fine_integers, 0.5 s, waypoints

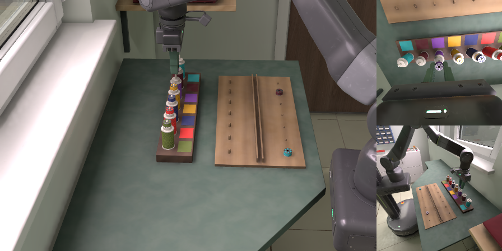R 594 -359 124, 0 0 -100, -11 99 0, 20. Camera 309 893 813, 16 -81 -57, -98 -18 -2
59360,-35912,12427,1757,-31363,37,1996

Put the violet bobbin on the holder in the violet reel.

59331,-35929,10220,1751,-31360,41,1696
